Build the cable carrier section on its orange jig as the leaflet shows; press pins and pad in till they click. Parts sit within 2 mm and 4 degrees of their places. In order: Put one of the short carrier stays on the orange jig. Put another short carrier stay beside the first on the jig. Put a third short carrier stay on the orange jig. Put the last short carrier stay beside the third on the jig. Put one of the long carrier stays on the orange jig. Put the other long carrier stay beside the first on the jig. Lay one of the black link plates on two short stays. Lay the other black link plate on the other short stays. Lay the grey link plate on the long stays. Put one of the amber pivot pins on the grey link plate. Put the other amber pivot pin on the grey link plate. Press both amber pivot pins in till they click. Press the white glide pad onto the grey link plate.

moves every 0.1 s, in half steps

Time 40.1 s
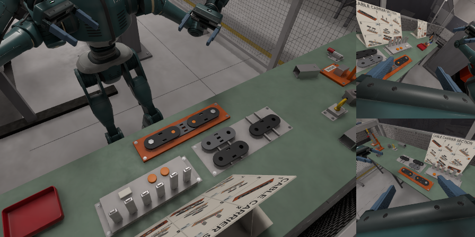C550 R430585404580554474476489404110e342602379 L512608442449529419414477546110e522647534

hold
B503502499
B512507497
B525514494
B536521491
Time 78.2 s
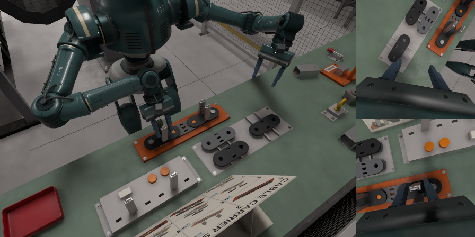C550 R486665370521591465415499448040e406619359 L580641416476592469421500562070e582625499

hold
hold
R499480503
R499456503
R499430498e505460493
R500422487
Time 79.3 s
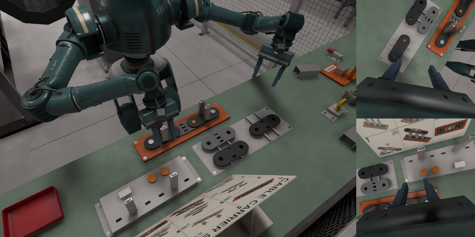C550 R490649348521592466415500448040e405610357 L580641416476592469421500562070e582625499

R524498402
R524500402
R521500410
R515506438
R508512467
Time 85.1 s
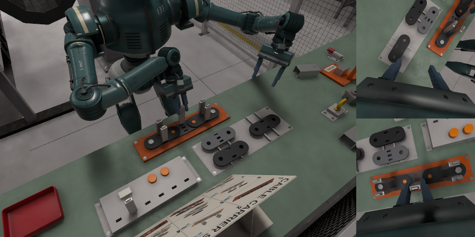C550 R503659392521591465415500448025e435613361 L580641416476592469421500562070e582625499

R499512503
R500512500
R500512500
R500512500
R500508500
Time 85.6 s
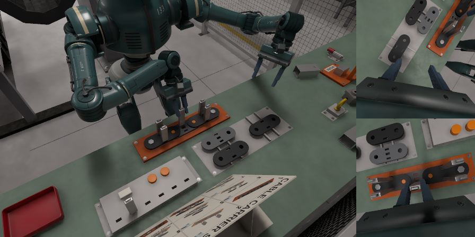C550 R503663392521591465415499448025e435615361 L580641416476592469421500562070e582625499

hold
hold
R500500500500500500515
hold
hold
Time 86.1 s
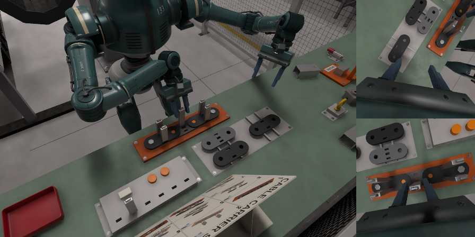C550 R502663392521591465415499448040e434615361 L580641416476592469421500562070e582625499

hold
hold
hold
R498478501
R496454502
R494430497e499446494
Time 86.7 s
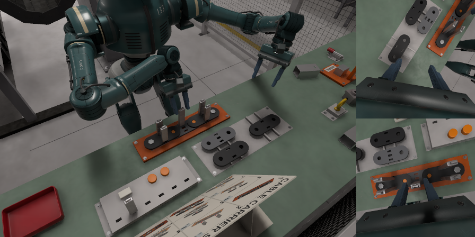C550 R502656392521591465415500448040e435613361 L580641416476592469421500562070e582625499

R487422484e486426489
R475448452
R466482421
R460498406
R460502406
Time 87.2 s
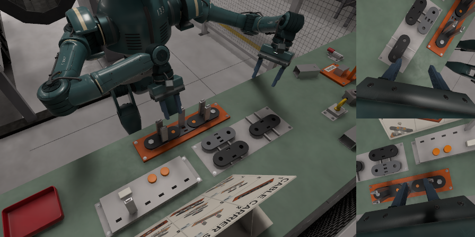C550 R494647374521592466415500448040e419604357 L580641416476592469421500562070e582626499

R461502407
R460502406
R462502405
R462502405
R460502406
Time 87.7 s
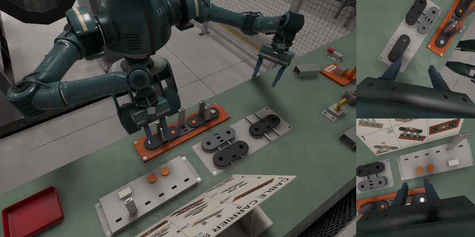C550 R482647348521592466415500448040e398605358 L580641416476592469421500562070e582626499

R460502406
R462502405
R463502407
R461502407
R460502406
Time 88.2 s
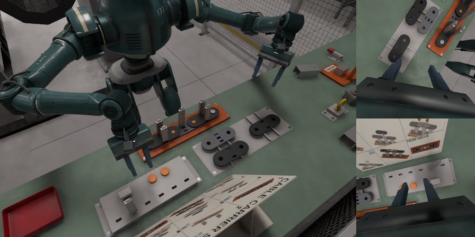C550 R471648322521592466415500448040e388606360 L580641416476592469421500562070e582626499

R461500407
R464502413
R475508439
R487512466
R494512485
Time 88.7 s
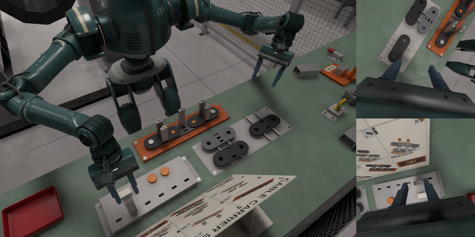C550 R463650305521592466415500448040e387607361 L580641416476592469421500562070e582626499

R498508492
R498504496
hold
hold
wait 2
R501514497
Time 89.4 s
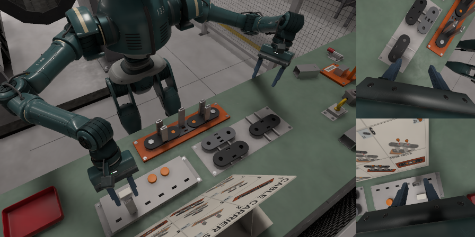C550 R463651305521592466415500448040e387607361 L580641416476592469421500562070e582626499

R502530495497500499500
R503542496e496506502
R500544500e496506502
R500536500e501514502
R500528500e501512502
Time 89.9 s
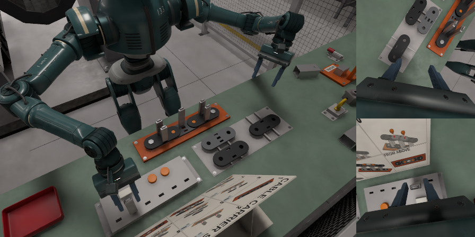C550 R463661304521591465415499448040e387610361 L580641416475592469421500562070e582625499

R500514500
hold
hold
R500500500502500499474
hold
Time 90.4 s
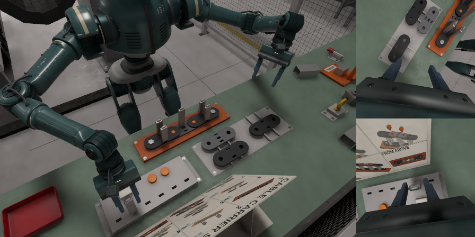C550 R463662304521591465415500448040e387611361 L580641416476592469421500562070e582625499

R500500500500500500500
hold
hold
hold
hold
hold
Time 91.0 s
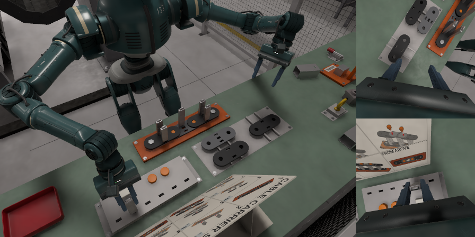C550 R463662304521591465415500448025e387611361 L580641416476592469421500562070e582625499

R500486500
R497472504
R487458523
R477452548
R493458569
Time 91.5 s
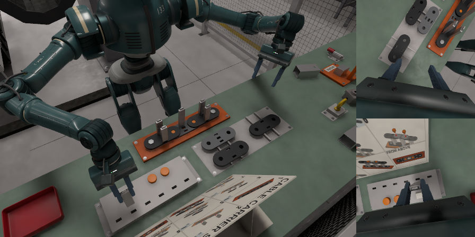C550 R461654309521591465415500448025e382608362 L580641416476592469421500562070e582625499

R522470581
R549486583
R566498581
R570504579
R570506579e559500483
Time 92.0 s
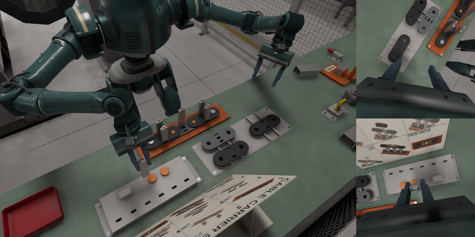C550 R474651331521591465415500448025e388608360 L580641416476592469421500562070e582625499

R569506577e569500485
R572504578e579500486
R572504578
R571502576
R570504579
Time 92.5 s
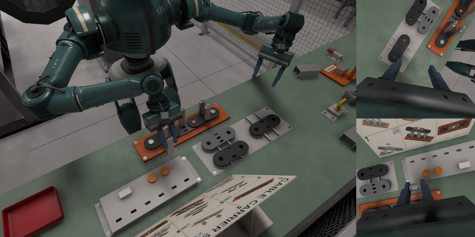C550 R494652352521591465415500448025e409608357 L580641416476592469421500562070e582625499

R569504577
R570504579
R563506578
R532512585
R498518584e538506512
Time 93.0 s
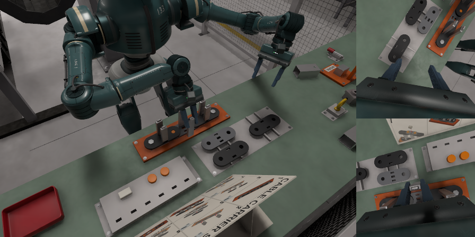C550 R510654374521591465415499448025e432610360 L580641416476592469421500562070e582625499

R484520560
R485520532
R490516516
R494510510501500502500
hold
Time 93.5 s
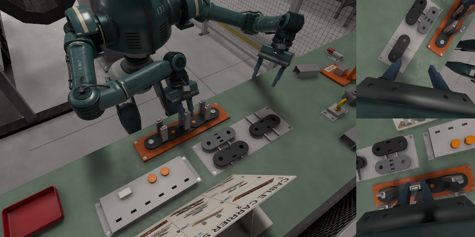C550 R508658384521591464415500448025e434612361 L580641416476592469421500562070e582625499

hold
hold
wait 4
R498504501
R498510501
R498514501
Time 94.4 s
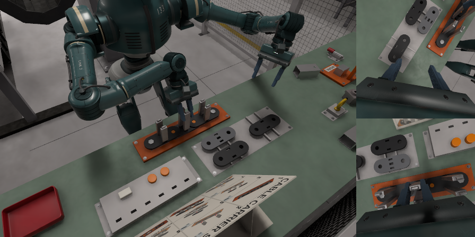C550 R507660384521591465415499448025e434613361 L580641416476592469421500562070e582625499

R500514500
R500514500
R498512501
R498508501
R500502500
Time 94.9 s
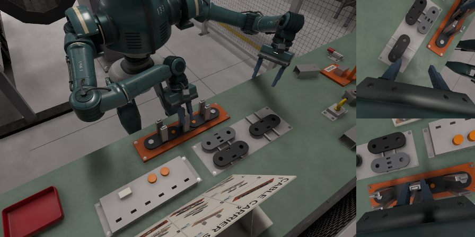C550 R507663384521591464415499448025e434615361 L580641416476592469421500562070e582625499

hold
hold
R500502500500500500515
hold
hold
hold
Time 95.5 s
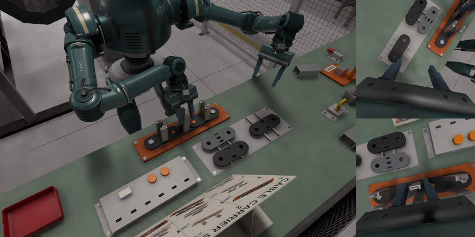C550 R507663384521591464415499448040e434615361 L580641416476592469421500562070e582625499

hold
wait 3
R501476502 L489510479500504500500
R499450503 L478520457500508500500
R496428502 L466528434500512500500
R493414499 L459534420498514501500
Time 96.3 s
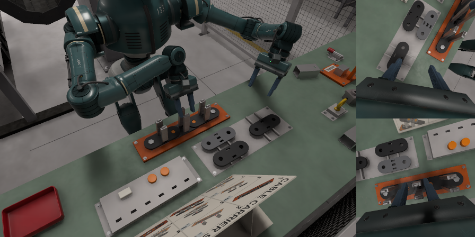C550 R507651385521591465415499448040e434610361 L574645405473592471426500567070e581628491

R472422481500498500500 L454536411498516501500
R449444459501494502503 L454538411500516500500
R434470442501492502500 L451538410500516500500
R428492434500494500500 L454536411498514501500
R426500430500494500500 L454538411498514501500
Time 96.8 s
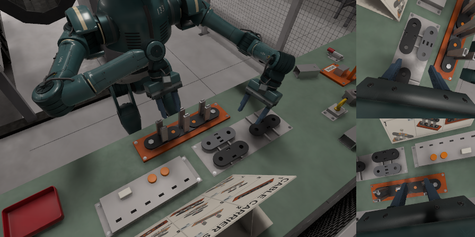C550 R491641371523591466418499443043e415604357 L561656381468592475437499578070e574632467

R426502430501492502500 L454538411498516501500
R426502430501492502500 L454538411498516501500
R426500430500492500500 L459536416497514499500
R426500430500492500500e392496526 L470532441497510499500
R427500432502492499500 L484526470
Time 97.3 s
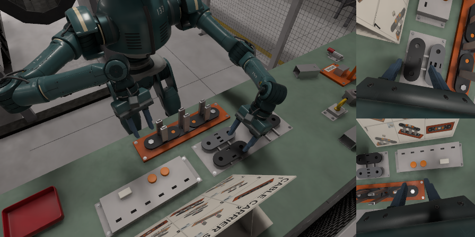C550 R470641352525592469423500437043e385605361 L550665361465591479447499585070e563630447

R427500432500494500500 L495518487500502500500
R426500430501494502500 L498510492
R426502430501492502500
R430500435500492500500
R444500448500494500500
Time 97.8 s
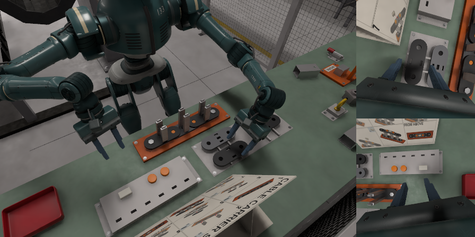C550 R449641334527592472427501432043e365605371 L550667360465591479448499585070e561630445

R462500466
R481500481
hold
R500500500
hold
L499502498
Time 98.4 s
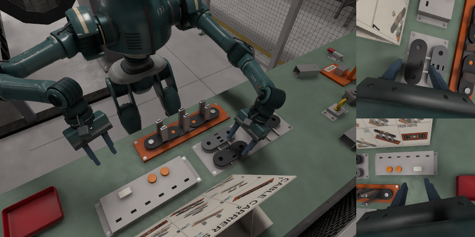C550 R446641331527592472427500431043e362605374 L550667360465591479448499585070e561630445

L495516498
L491534500
L488550499499500503500
L487556500499498503500
L491546500
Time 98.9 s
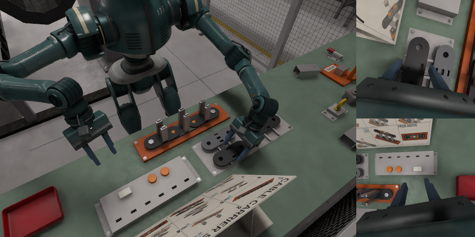C550 R446641331527592472427500431043e362605374 L547679359464591479447499585070e559635446

L498530501
L500514500
L500506500
hold
L500500500500500500476
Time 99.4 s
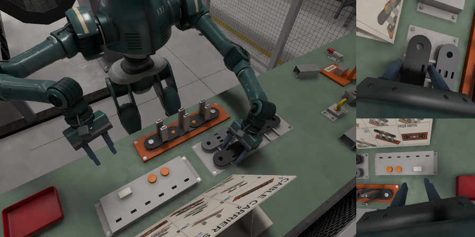C550 R446641331527592472427500431043e362605374 L547681359464591479447499585070e558636446

hold
hold
hold
hold
hold
L500486500
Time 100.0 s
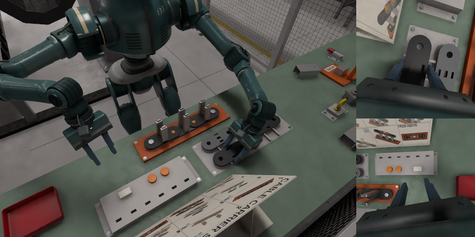C550 R446641331527592472427500431043e362605374 L547681359464591479447499585057e558636446

L500470500
L502448499
L500430500
L490414498e504472491
L477410499
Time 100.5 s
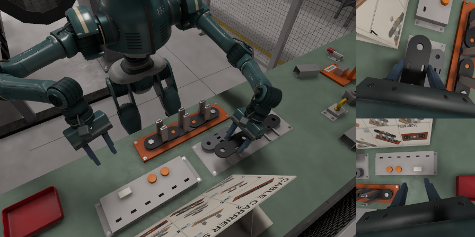C550 R446641331527592472427500431043e362605374 L545663359464591478447499585057e560631445

L454420499
L436434497
L419456497
L409472498
L402482499
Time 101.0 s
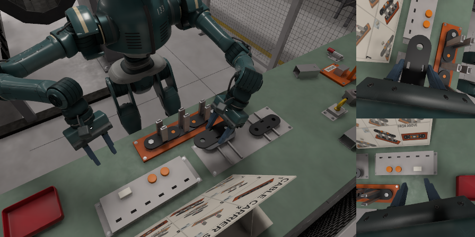C550 R446641331527592472427500431043e362604374 L525650359464591479447499585057e558628441

L404486498500500500500
L404488498e465508475
L402486499e458508472
L404488498500502500500
L413492498
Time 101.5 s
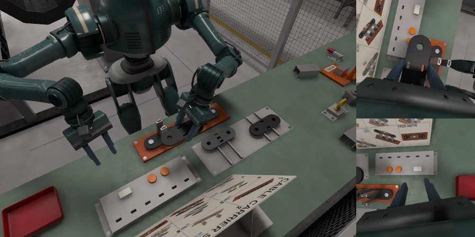C550 R446641331527592472427500431043e362604374 L498647359465591479448499585057e547629433

L444502500
L473514500
L489516501498500501500
L494512501
L497506499
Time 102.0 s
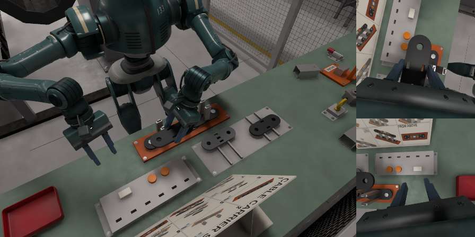C550 R446641331527592472427500431043e362604374 L492649359464591478448500585057e544630432

hold
hold
hold
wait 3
L488502520
L475506542
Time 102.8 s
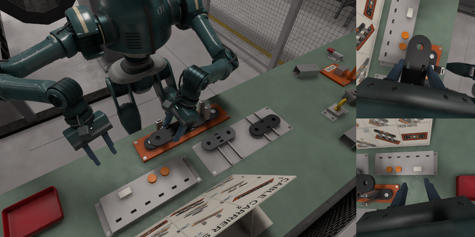C550 R446641331527592472427500431043e362604374 L491650361464591478448500585057e544631432

L463510560
L460512566e503532519
L463510560502500499500e499530516
L471508544
L485514523
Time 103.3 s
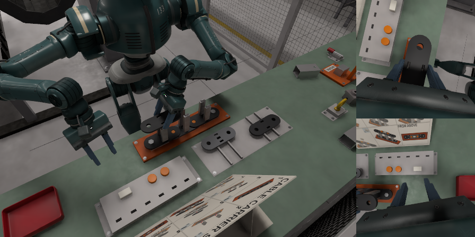C550 R446641331527592472427500431043e362605374 L481653376465591478447500585057e545639437

L495522507
L498522501
L500516500
L502512499
L502510499
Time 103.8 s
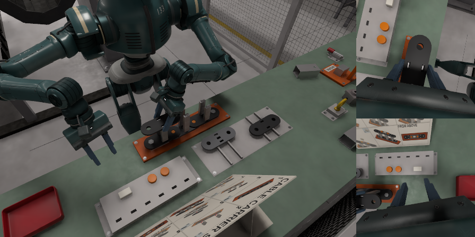C550 R446641331527592472427500431043e362605374 L481658377465591479447500585057e546641439

L500506500
hold
hold
L500500500500500500514
hold
hold
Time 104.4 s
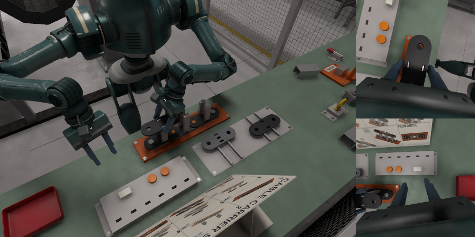C550 R446641331527592472427500431043e362605374 L481658377465591479447500585064e546642439

hold
hold
hold
L501476502
L506450503
L523432506
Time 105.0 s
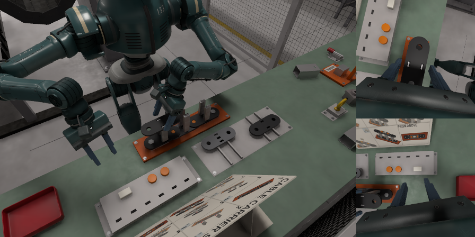C550 R446641331527592472427500431043e362605374 L482653377465591479447500585071e546639438

L543430509e538452499
L570458513e554464522
L592498518
L604518518
L606522517
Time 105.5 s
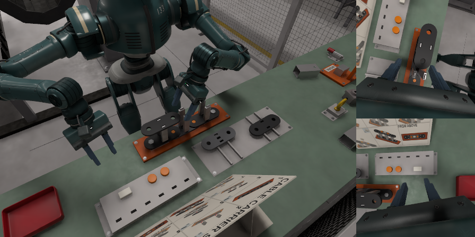C550 R446641331527592472427500431043e362604374 L502645381465591478447500585071e560633446

L603522517
L602522519
L604522518
L604522518502498499500
L604520518
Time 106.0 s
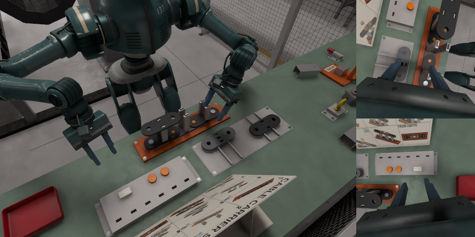C550 R446641331527592472427500431043e362604374 L531651385465591478447500585071e571634462

L602520519e520500544
L604522518
L603522517
L604522518
L604522518
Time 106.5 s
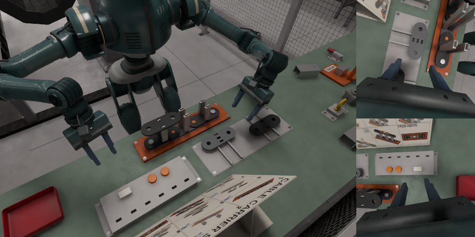C550 R446641331527592472427500431043e362605374 L557657389465591479447499585071e576632473

L602520519
L601522517
L596532516501498497500
L582542514
L550544510
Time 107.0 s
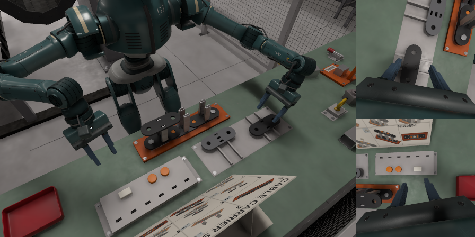C550 R446641331527592472427500431043e362605374 L584664394465591479446499584071e578629475

L520538503
L504528500
L500516500
hold
L500502500
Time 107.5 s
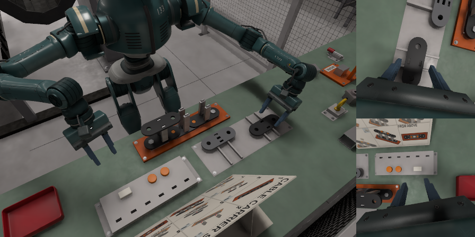C550 R446641331527592472427500431043e362605374 L589672395466592478446500584071e577631475

hold
hold
hold
L495522494
L489542492
L490546494502500499500
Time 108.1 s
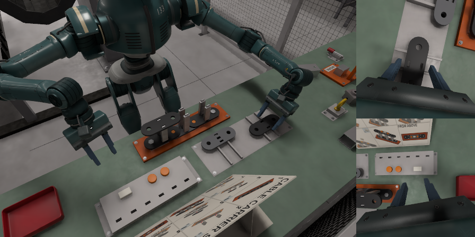C550 R446641331527592472427500431043e362605374 L588678394466592479446499584071e577633474

L496538497
L499522498
hold
hold
L501500502500500500474
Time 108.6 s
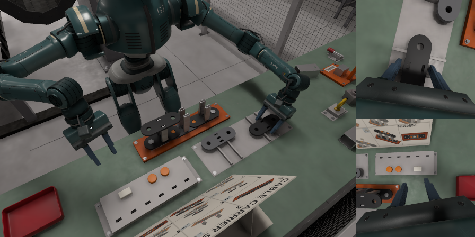C550 R446641331527592472427500431043e362605374 L587682393466592479446499584071e576634474

hold
hold
hold
hold
hold
L499486498
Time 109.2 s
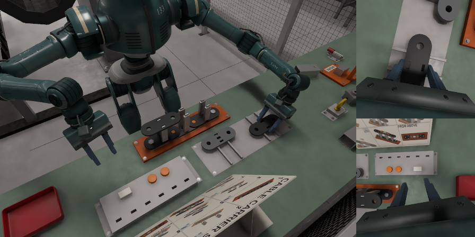C550 R446641331527592472427500431043e362605374 L587682393466592479446499584057e576634474

L499468498
L500442500
L497422499
L482408496
L462408492e504482491
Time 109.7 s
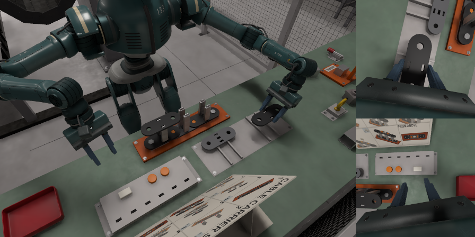C550 R446641331527592472427500431043e362605374 L585662393467592479446500584057e578629474

L435424488e499494494
L414448486
L401466483499502503500
L397480483
L395488484
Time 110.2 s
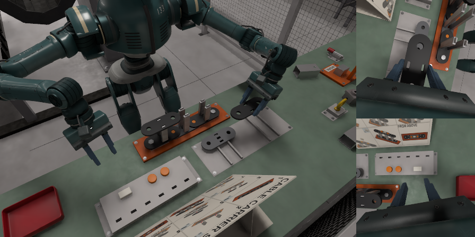C550 R446641331527592472427500431043e362604374 L560651389466592479447499585057e577629471

L395488484
L394486483
L403488483
L434502489501502502500
L466516495
